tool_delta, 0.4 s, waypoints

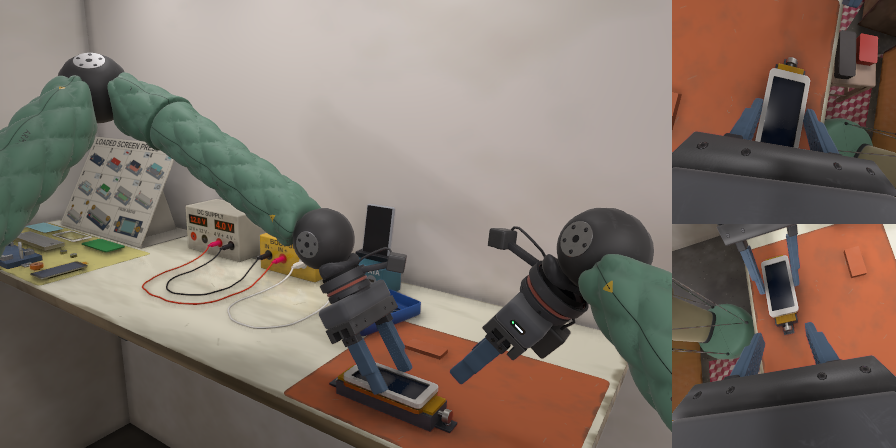R 170 330 598, -49 79 36, 59 0 81, 57. L 76 389 668, 45 83 -33, -59 0 -81, 58. Camera 1297, 0 25 97, 100 0 0

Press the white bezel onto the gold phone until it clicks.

R500500500500500500500 L500500501500500500515
